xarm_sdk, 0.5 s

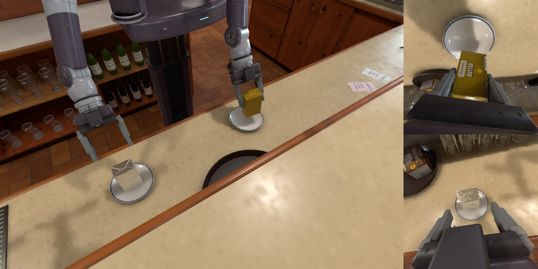R 453 -424 131, 68 0 -73, 0 -100 0, 92. L 487 68 112, 57 0 -82, 23 96 16, 66. Camera 864 -348 606, -54 29 -79, 50 86 -2
right.set_servo_cartesian([453.0, -424.2, 130.9, 179.9, -42.8, 0.0])
right.set_gripper_position(831)
left.set_servo_cartesian([486.8, 67.5, 111.7, 168.9, 33.1, 160.2])
left.set_gripper_position(598)

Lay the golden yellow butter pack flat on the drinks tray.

right.set_servo_cartesian([453.7, -424.3, 130.5, 179.6, -43.0, 0.2])
left.set_servo_cartesian([488.8, 67.9, 114.6, 146.4, 9.0, 103.4])
left.set_gripper_position(505)
